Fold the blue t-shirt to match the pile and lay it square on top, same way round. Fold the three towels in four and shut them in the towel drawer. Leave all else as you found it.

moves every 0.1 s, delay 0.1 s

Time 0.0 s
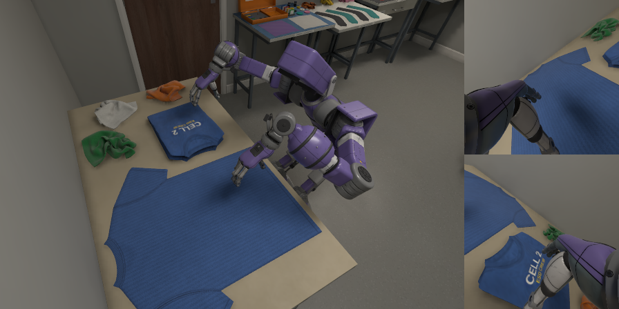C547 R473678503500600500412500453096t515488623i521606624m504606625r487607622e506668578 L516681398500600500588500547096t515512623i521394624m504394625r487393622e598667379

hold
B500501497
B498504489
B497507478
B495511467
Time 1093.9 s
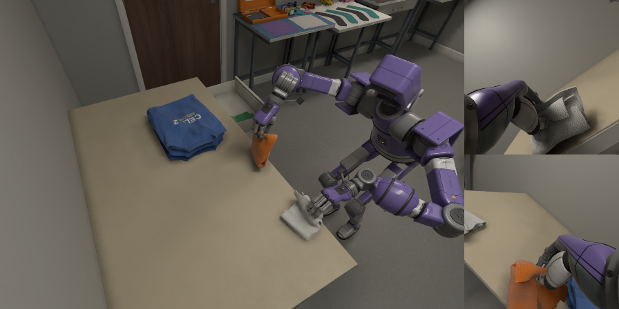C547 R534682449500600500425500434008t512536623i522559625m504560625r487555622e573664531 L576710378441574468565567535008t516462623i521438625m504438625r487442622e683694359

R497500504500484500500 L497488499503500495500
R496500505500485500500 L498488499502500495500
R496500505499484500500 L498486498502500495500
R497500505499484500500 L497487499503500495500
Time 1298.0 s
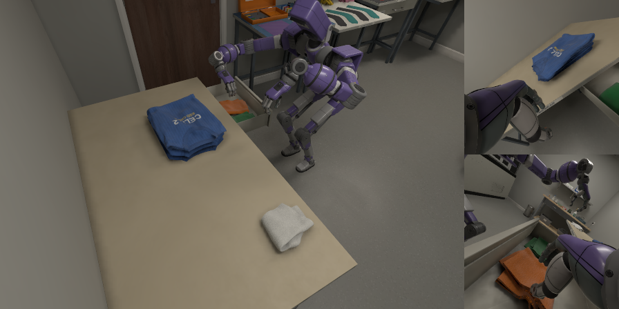C547 R502735605512598483554479419046t515516624i521577625m504577625r487578622e530698683 L549691506500600500588500548042t515482624i521425626m504424625r487424622e639672505

R501479496506503504500
R501479495506503503500
R501479495506503503500e496484496
R501479493505503503500e496483495
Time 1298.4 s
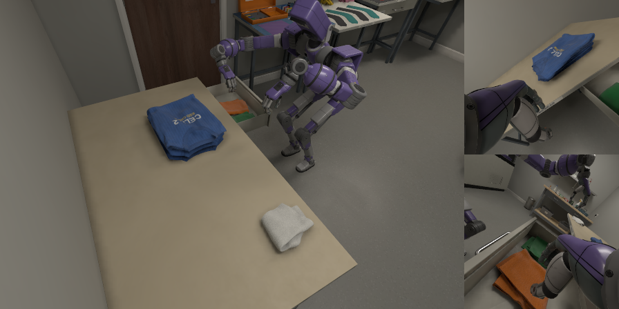C547 R502726604506599491551489415046t515516624i521577625m504577625r487578622e529693683 L549691506500600500588500548042t515482624i521425626m504424625r487424622e639672505

R501482493505502503500
R502484493504502503500
R502487494503502502500
R501491495502501502500
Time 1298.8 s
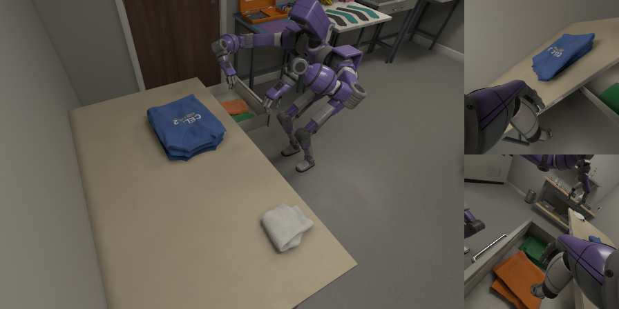C547 R502719602502600497549496413047t515516624i521577625m504577625r487578622e527687681 L549691506500600500588500548042t515482624i521425626m504424625r487424622e639672505

R501494497
R500498499501500500500
hold
hold
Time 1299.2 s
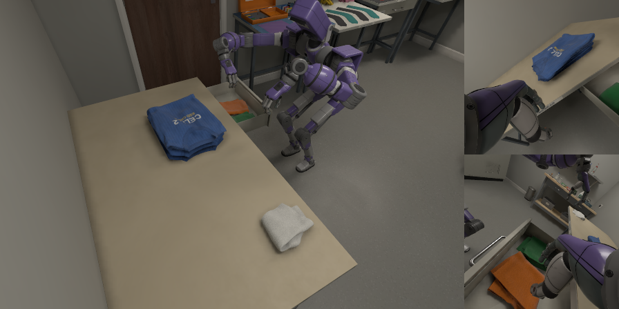C547 R502716600500600500548500412047t515516624i521577625m504577625r487578622e527685679 L549691506500600500588500548042t515482624i521425626m504424625r487424622e639672505

hold
R503501498501501501500t500499500i500501500m500501500r500501500
R507502495t500498500i500503500m500503500r500503500
R511503492502502501500t500497500
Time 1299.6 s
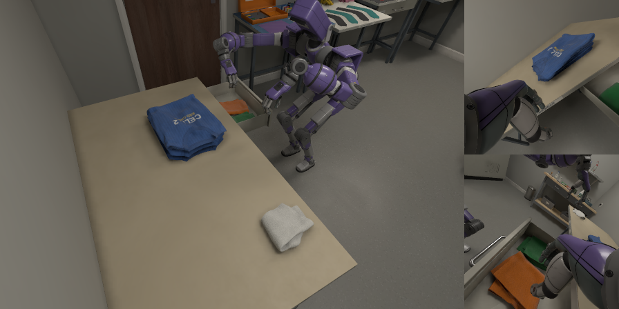C547 R503716600500600501547501412047t515515624i521578625m504578625r487578622e527685679 L549691506500600500588500548042t515482624i521425626m504424625r487424622e639672505

R514504491503503501500i500503500m500502500
R516507489504505502500t500496500i500504500m500504500r500504500
R518509487505506502500t500498500i500502500m500502500r500503500
R518512487506505502500t500495500i500505500m500505500r500506500
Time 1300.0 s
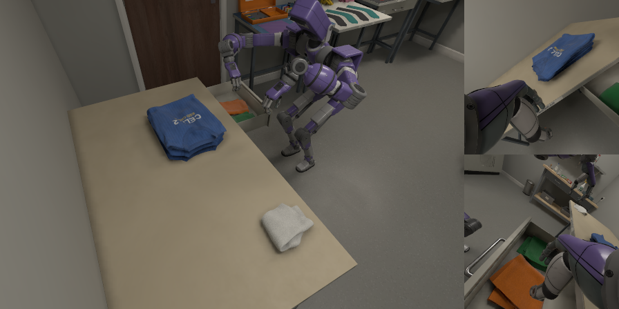C547 R509718596498600506542506409055t515512624i521582625m504582625r487582622e527686678 L549691506500600500588500548042t515482624i521425626m504424625r487424622e639672505

R517513488506505502500t500498500i500502500m500502500r500502500
R515514490505505502500t500494500i500506500m500506500r500506500
R513516491505506502500t501498500i500501500m500502500r500501500
R511518491505505503500t501493500i500506500m500506500r500506499e499500493
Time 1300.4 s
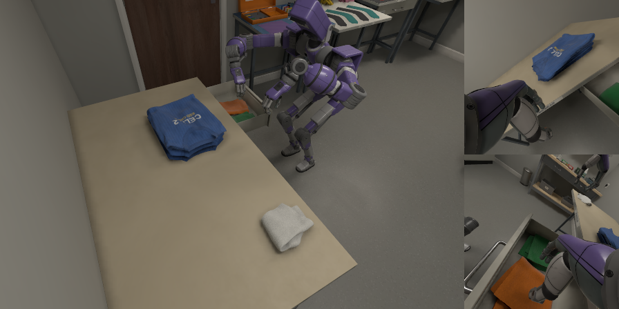C547 R515724592496599514535515407065t515507624i521587625m504587625r487588622e526687675 L549691506500600500588500548042t515482624i521425626m504424625r487424622e639672505

R509519493505505503500t500498500i500502500m500501500r500501499
R507518495505505502500t500494500i500507500m500506500r500506500
R505519497505505502500t500498500i500502500m500502500r500502500
R503522498504504502500t500495500i500505500m500506500r500505500
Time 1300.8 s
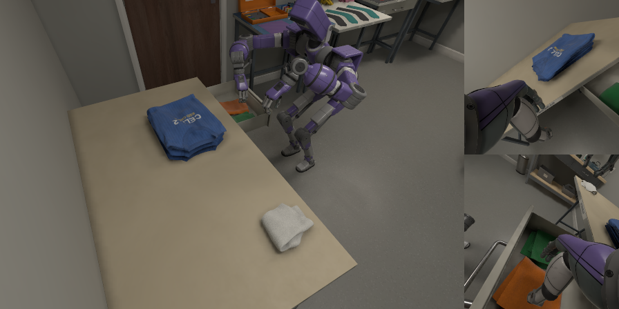C547 R519731589494597522527523406075t515502624i521592625m504592626r487593622e526687673 L549691506500600500588500548042t515482624i521425626m504424625r487424622e639672505

R501525499
R500523500501501500500t500497500m500503500
R500519500
R500515500
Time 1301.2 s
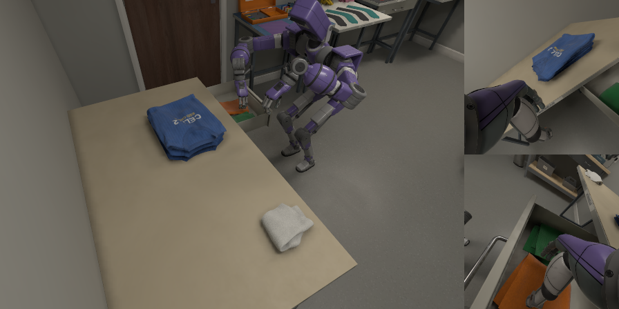C547 R519740589493597525524526406083t515498624i521596625m504596626r487596622e527691671 L549691506500600500588500548042t515482624i521425626m504424625r487424622e639672505

R500510500
R500505500
hold
hold
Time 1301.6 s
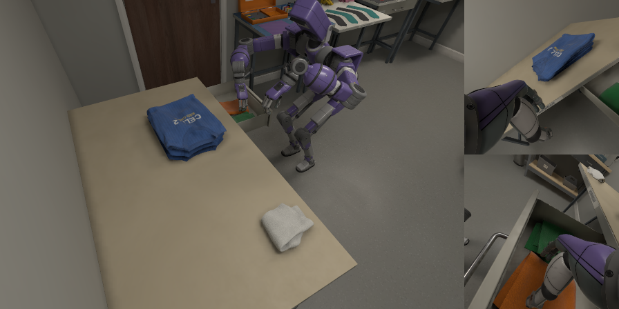C547 R519744589493597525524526406083t515498624i521596625m504596626r487596621e527693671 L549691506500600500588500548042t515482624i521425626m504424625r487424622e639672505

hold
R500501500
R500502500
R500503499
R500503499
R500505499
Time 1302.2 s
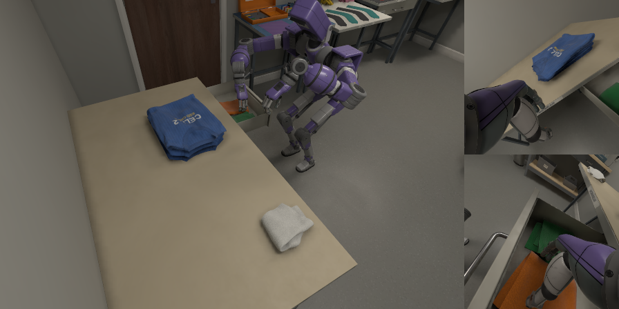C547 R519745589493597525524526406083t515498624i521596625m504596626r487596621e527694671 L549691506500600500588500548042t515482624i521425626m504424625r487424622e639672505

R500505500
R500506500499500500500
R500505500
R499505501
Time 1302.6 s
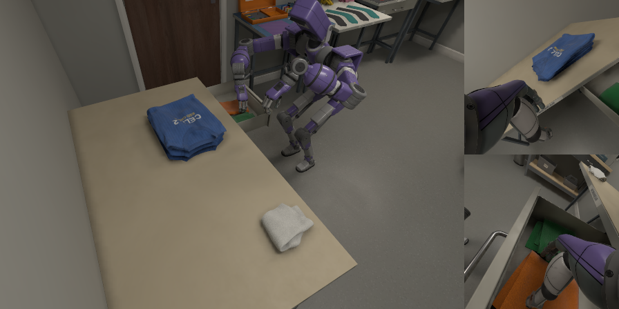C547 R519747589493597525524526406083t515498624i521596625m504596626r487596621e527695671 L549691506500600500588500548042t515482624i521425626m504424625r487424622e639672505

R499505503
R498504504500499500500
R497501504500497500500
R496499505500496500500
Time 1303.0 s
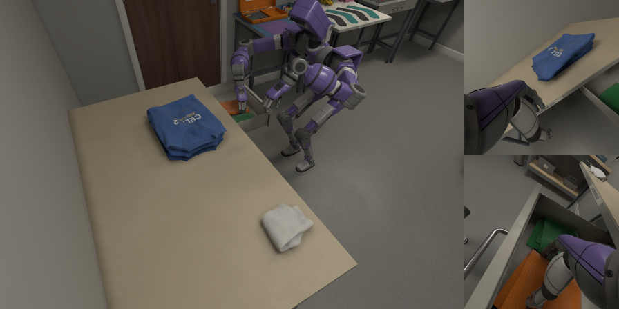C547 R519749590493597524524525406083t515498624i521596625m504596626r487596621e528696672 L549691506500600500588500548042t515482624i521425626m504424625r487424622e639672505

R496499505500497500500
R496500504500497500500
R496500504500497500500
R497500503
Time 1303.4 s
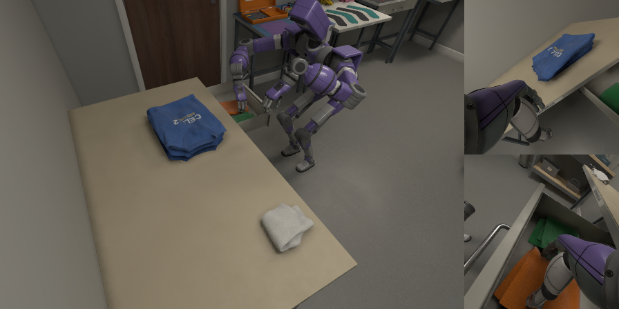C547 R517749591492597524529525408083t515498624i521596625m504596626r487596621e528696673 L549691506500600500588500548042t515482624i521425626m504424625r487424622e639672505

R497500503500498500500
R498500502
R498499502
Re499496500
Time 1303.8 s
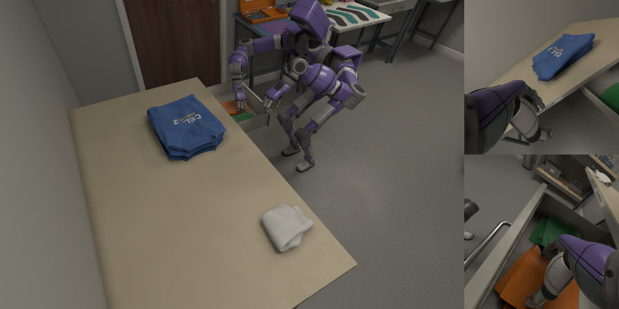C547 R516749593491597524532525409083t515498624i521596625m504596626r487596621e528696673 L549691506500600500588500548042t515482624i521425626m504424625r487424622e639672505

hold
hold
R500501500
hold
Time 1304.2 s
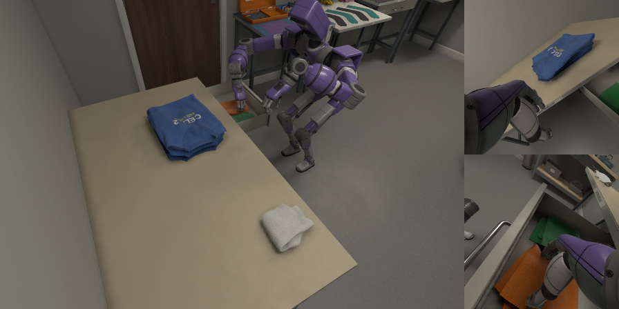C547 R516748593491597524532525409083t515498624i521596625m504596626r487596621e528695674 L549691506500600500588500548042t515482624i521425626m504424625r487424622e639672505

hold
R501498499
R502496497501500500500
R503493495
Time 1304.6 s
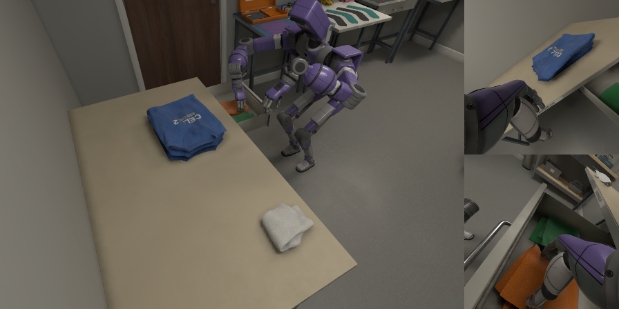C547 R516749593491597524532525409083t515498624i521596625m504596626r487596621e528695674 L549691506500600500588500548042t515482624i521425626m504424625r487424622e639672505

R503492495
R503488497498500499500
R503486500495500498500
R502486503493500497500
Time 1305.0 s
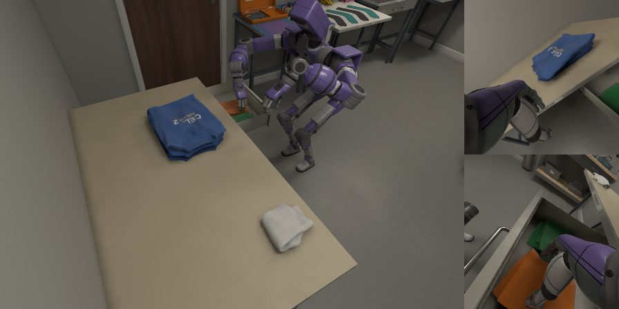C547 R517744591492597523532524408083t515498624i521596625m504596626r487596621e527693672 L549691506500600500588500548042t515482624i521425626m504424625r487424622e639672505

R502488504491499496500
R502492504490499493500
R502495504491499491500
R503498504492499491500
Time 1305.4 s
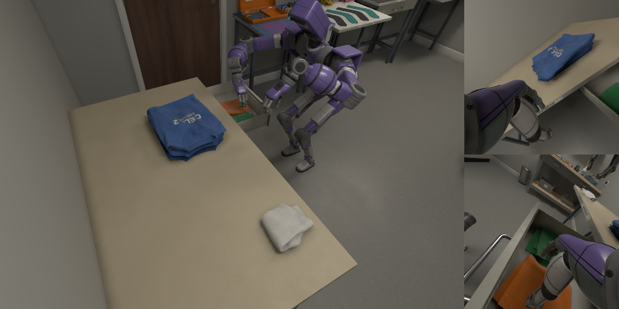C547 R518740592499599510534510406083t515498624i521596625m504596626r487596621e528694678 L549691506500600500588500548042t515482624i521425626m504424625r487424622e639672505

R504498504493499491500
R504499504493499491500
R505499504492499490500
R505499505492499490500
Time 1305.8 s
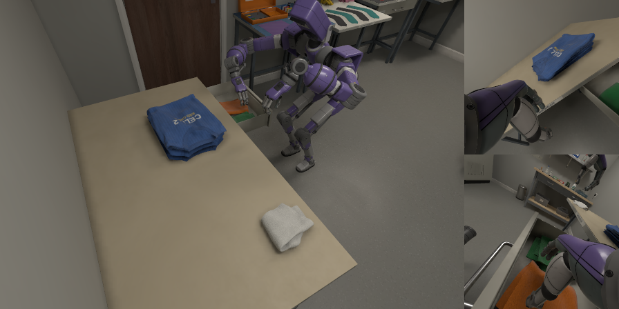C547 R520739593512599500536495407083t515498624i521596625m504596626r487596621e530697682 L549691506500600500588500548042t515482624i521425626m504424625r487424622e639672505

R505499505492499490500
R506500505492499491500e504506509
R506500505492499491500
R505501505493499491500
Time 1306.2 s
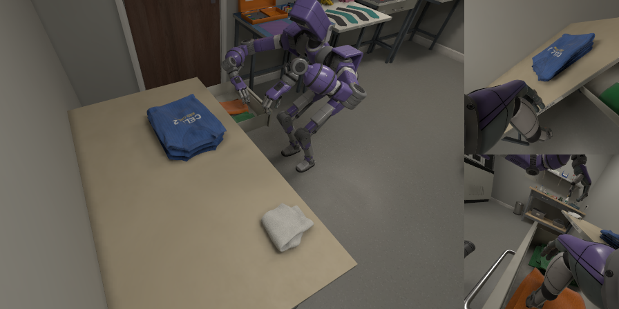C547 R523739595525596488535480409083t515498624i521596625m504596626r487596621e532701686 L549691506500600500588500548042t515482624i521425626m504424625r487424622e639672505

R506502504493499491500
R506506504496500494500
R507511504
R506512503
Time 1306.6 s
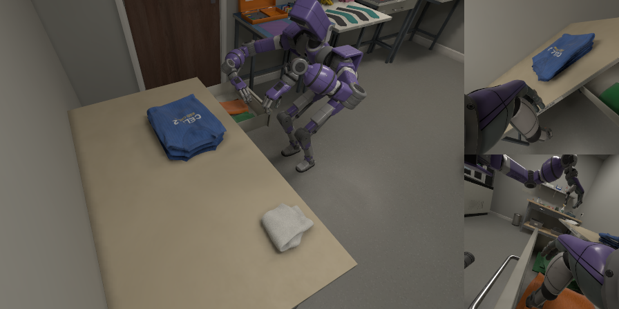C547 R526740596535592481533469411083t515498624i521596625m504596626r487596621e534704689 L549691506500600500588500548042t515482624i521425626m504424625r487424622e639672505

R504512502
R503509502
R502506501
hold
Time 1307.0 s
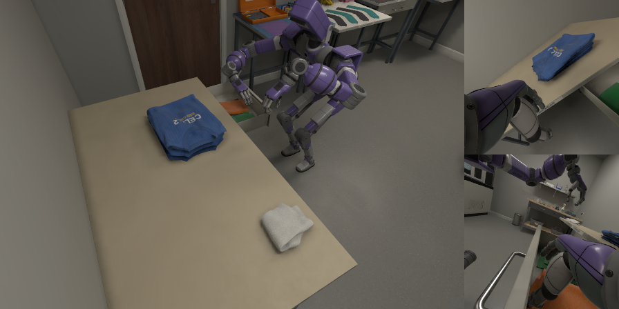C547 R528744597535592481533469411083t515498624i521596625m504596626r487596621e535706691 L549691506500600500588500548042t515482624i521425626m504424625r487424622e639672505

hold
hold
R500501500499500500500
R500502501
R500503501498500499500
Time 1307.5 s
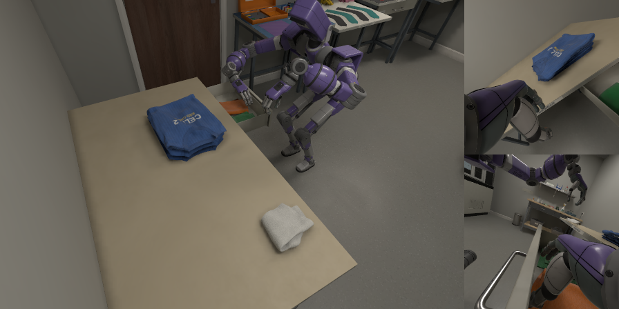C547 R528745597535592481533469411083t515498624i521596625m504596626r487596621e535707691 L549691506500600500588500548042t515482624i521425626m504424625r487424622e639672505

R499503501497500499500
R499503501496500499500
R500503501497500499500
R500503501497500499500
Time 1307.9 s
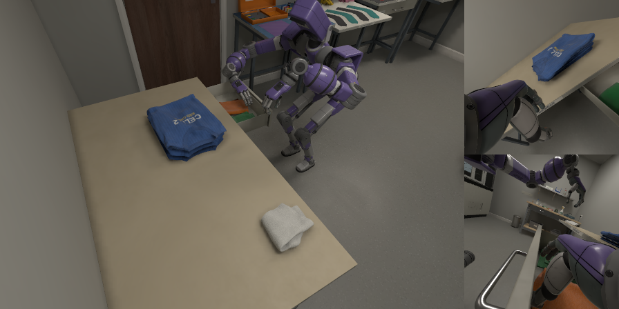C547 R528746597536591478533466412083t515498624i521596625m504596626r487596621e536708691 L549691506500600500588500548042t515482624i521425626m504424625r487424622e639672505

R500502500498500499500
hold
R500501500
hold
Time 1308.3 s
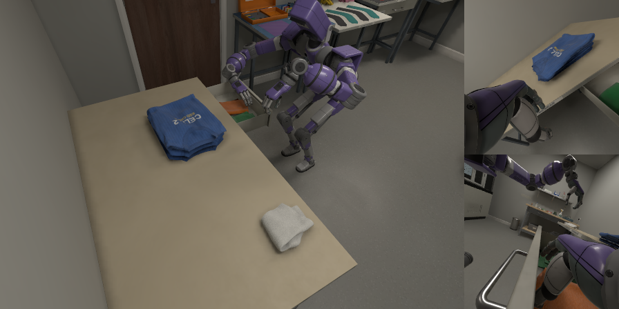C547 R528747598537590475532462413083t515498624i521596625m504596626r487596621e537709692 L549691506500600500588500548042t515482624i521425626m504424625r487424622e639672505

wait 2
R500501500
R500502500
R500502500
R500502500
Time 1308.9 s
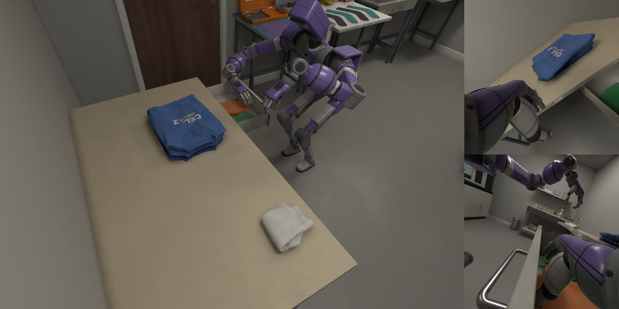C547 R528747598537590475532462413083t515498624i521596625m504596626r487596621e537710692 L549691506500600500588500548042t515482624i521425626m504424625r487424622e639672505

R500503500
R500503500
R500502500
R500502500
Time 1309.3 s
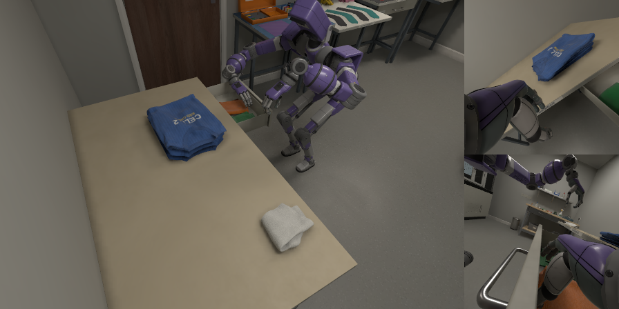C547 R528748598537590475532462413083t515498624i521596625m504596626r487596621e537710692 L549691506500600500588500548042t515482624i521425626m504424625r487424622e639672505

R500502500
R500503500
hold
R500502500
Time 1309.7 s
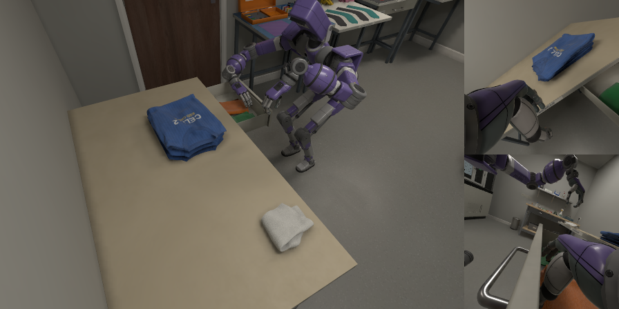C547 R528749598537590475533462413083t515498624i521596625m504596626r487596621e537711691 L549691506500600500588500548042t515482624i521425626m504424625r487424622e639672505

R500502500
R500503500
R500503500
R500500500
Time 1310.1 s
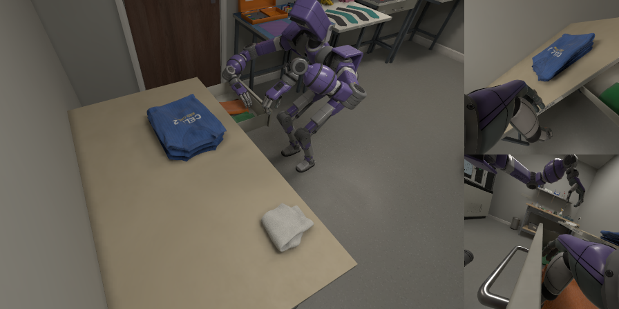C547 R528750598537590475533463413083t515498624i521596625m504596626r487596621e537711691 L549691506500600500588500548042t515482624i521425626m504424625r487424622e639672505

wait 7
R500501500
hold
Rt499500501
R500501501
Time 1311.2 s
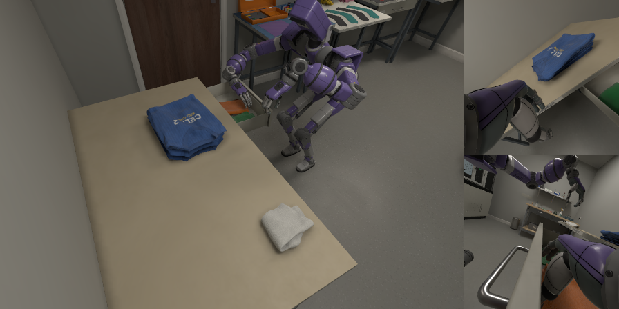C547 R528750598537590475533463413083t515498624i521596625m504596626r487596621e537711691 L549691506500600500588500548042t515482624i521425626m504424625r487424622e639672505

R499501502t499499500
R498501503
R497501504
R497501504
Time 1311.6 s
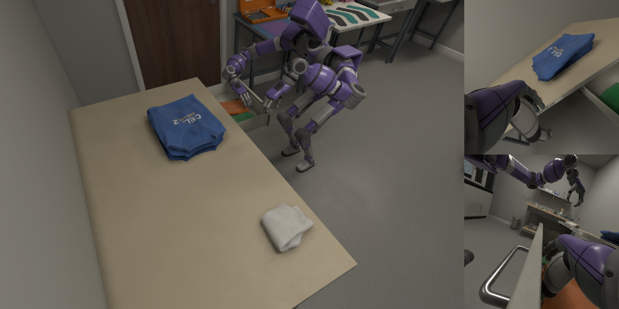C547 R527750598537590475533463413082t515499625i521596625m504596626r487596621e537711692 L549691506500600500588500548042t515482624i521425626m504424625r487424622e639672505

R497501504
R497502504t499497499
R497501504
R497501504
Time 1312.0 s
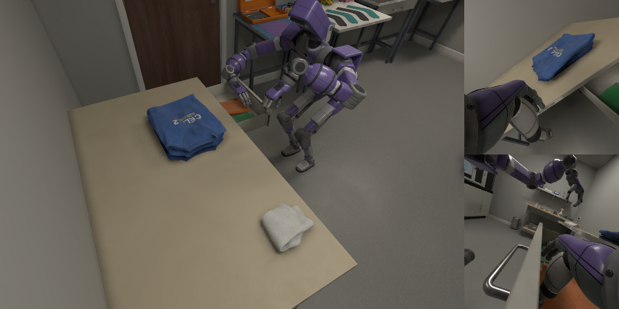C547 R526750600537590475532463413082t515499625i521596625m504596626r487596621e537711692 L549691506500600500588500548042t515482624i521425626m504424625r487424622e639672505

R497501504t499496499
R498501503
R499501502
R499501501
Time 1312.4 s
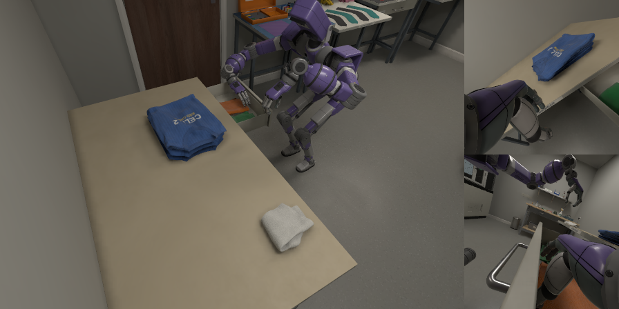C547 R525750601537590475533463413083t515498624i521596625m504596626r487596621e538710693 L549691506500600500588500548042t515482624i521425626m504424625r487424622e639672505

hold
hold
hold
R500499500
R500497500
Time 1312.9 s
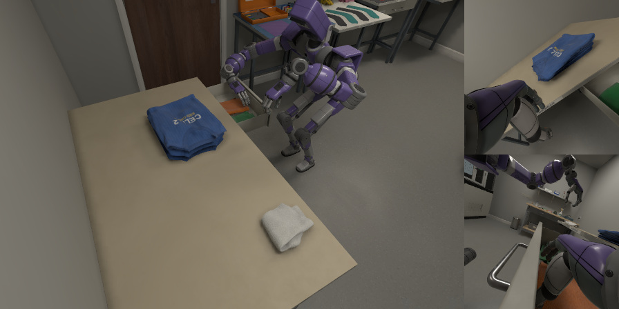C547 R525750602537590475533463413083t515498624i521596625m504596626r487596621e538710693 L549691506500600500588500548042t515482624i521425626m504424625r487424622e639672505

R499493499
R499490499
R498489499501498501500t500501500
R497490499502496503500t500502501
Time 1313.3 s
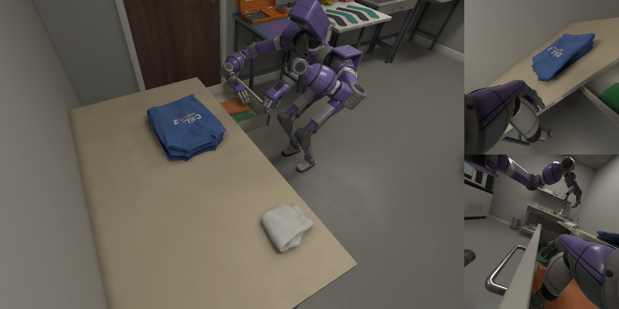C547 R524747602537590475533463413085t514495624i521596625m504596626r487596621e537710693 L549691506500600500588500548042t515482624i521425626m504424625r487424622e639672505

R496492499503494505500
R496494500505492506500
R495495501505491506500
R494495503505492506500
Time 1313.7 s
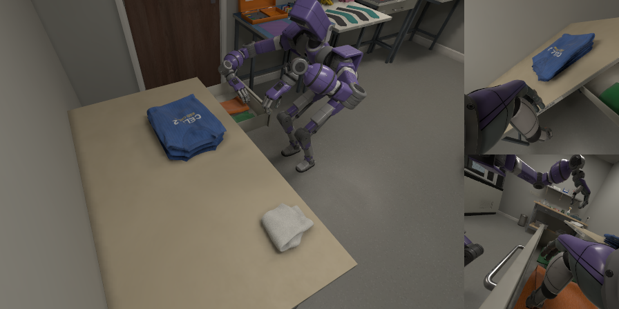C547 R523744602532593484543470415084t515497625i521596625m504596626r487596621e535707690 L549691506500600500588500548042t515482624i521425626m504424625r487424622e639672505

R494495505505492506500
R493496506505492506500
R492497507505492506500
R491497508505492506500
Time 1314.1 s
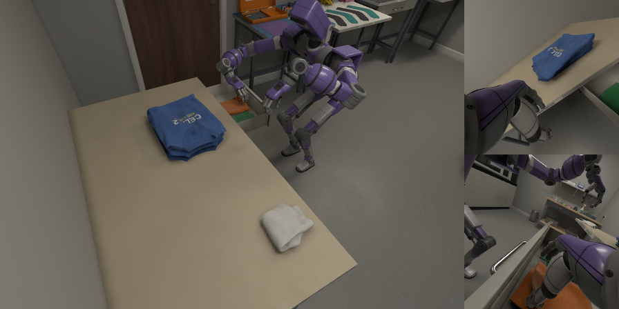C547 R520743604526596493555480419083t515497625i521596625m504596626r487596621e532704686 L549691506500600500588500548042t515482624i521425626m504424625r487424622e639672505

R490497509505492506500
R490498510505492506500
R490499510505492506500
R490499510504493505500
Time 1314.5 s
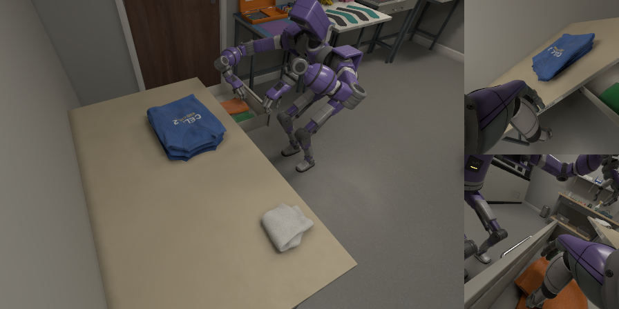C547 R515742609517598503565490425083t515497625i521596625m504596626r487596621e530701683 L549691506500600500588500548042t515482624i521425626m504424625r487424622e639672505

R491499509504494504500
R493500508503495504500
R495500506502497503500
R496500505501498502500
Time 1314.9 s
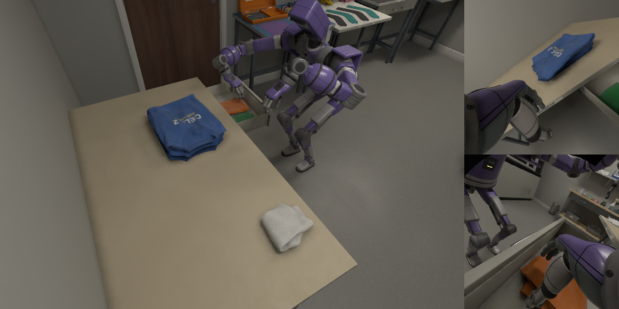C547 R512742612511599508571498430083t515497625i521596625m504596626r487596621e529699681 L549691506500600500588500548042t515482624i521425626m504424625r487424622e639672505

hold
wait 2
Rm500499500
Rt500498500i498503500m500486498r500493500
Rt500494499i496507499m501460481r501467492
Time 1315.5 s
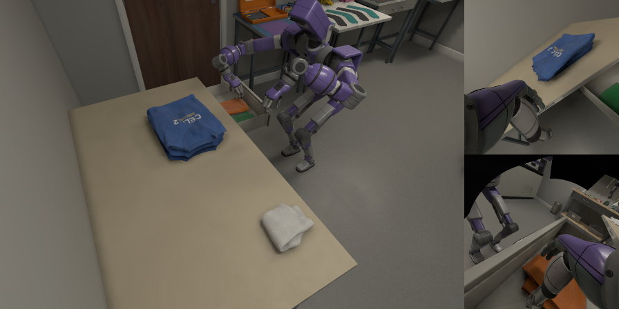C547 R511742613510599509572499431083t515497625i521596625m504596626r487596621e529698681 L549691506500600500588500548042t515482624i521425626m504424625r487424622e639672505

Rt501492499i495508499m502454463r502448469
Rt501493499i496506499m502469457r502457452
Rm501487473r502480457
hold
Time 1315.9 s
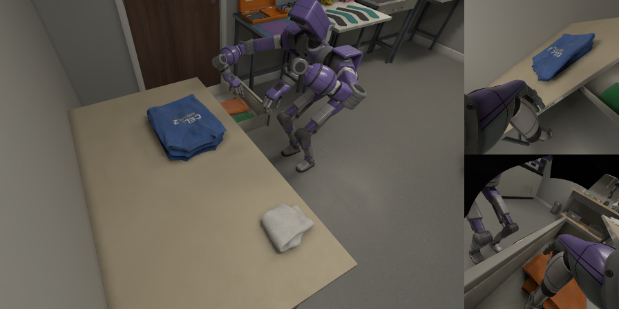C547 R511742613510599509572499431072t515489624i516605624m506547589r489543590e529698681 L549691506500600500588500548042t515482624i521425626m504424625r487424622e639672505

Rm500499494
Rr500500497
hold
hold
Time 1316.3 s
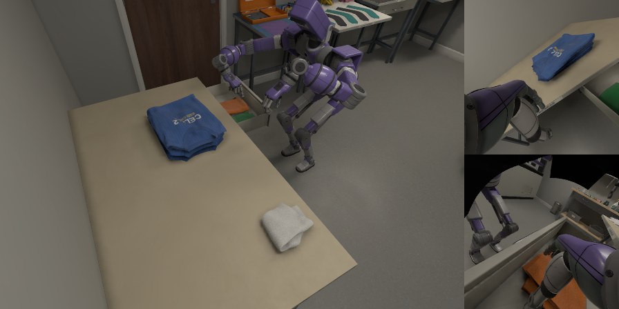C547 R511742613510599509572499431071t516488623i515604624m506544575r490540567e529698681 L549691506500600500588500548042t515482624i521425626m504424625r487424622e639672505

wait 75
R500500500501499500500t500501500i499500500
Rt500502501i500499501
R500500500502498499500t499502501
R499500500502498499500t499504501i500498501
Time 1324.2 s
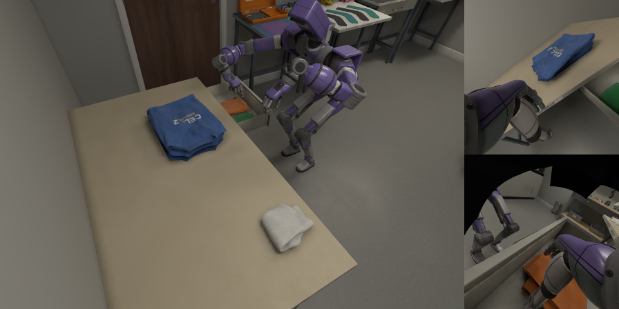C547 R511742613510599510573500432069t516489623i515603624m506544575r490540566e529698680 L549691506500600500588500548042t515482624i521425626m504424625r487424622e639672505

R500500500503497499500i500498501
R500501499503496499500i500495501e497495491
R500501499503495498500t500502501i500497501
R500501500503496498500t500506502i500493502m500500499r500501499
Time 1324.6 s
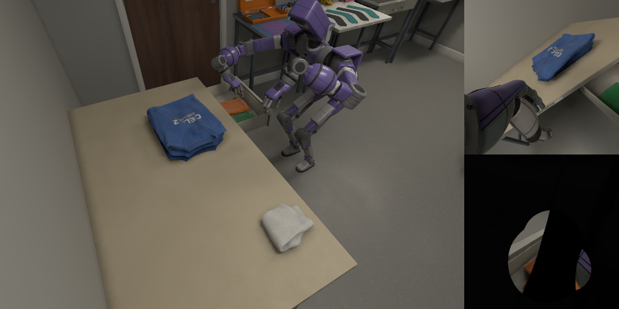C547 R511742613511598514576501435064t515493624i515600626m506544575r490540566e528697677 L549691506500600500588500548042t515482624i521425626m504424625r487424622e639672505

R501501500503496498500t501500500i500499500m500499500r500501500
R501502500503496499500t500504499i500496499
R500502500503496499500t500503500i500498500
R501502500503496499500t500508501i500494501m500500498r500500498
